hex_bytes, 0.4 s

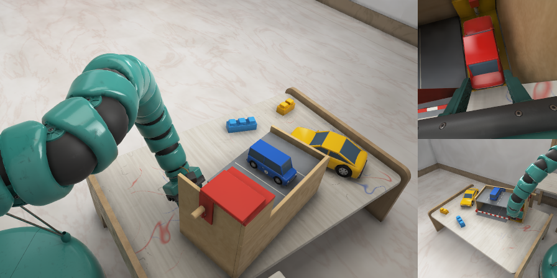R -4 828 590, 42 82 -39, -68 -1 -74, 57. Camera 1127, 2 68 74, 100 -3 0

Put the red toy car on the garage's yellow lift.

7EF80186D80B7F980A63F
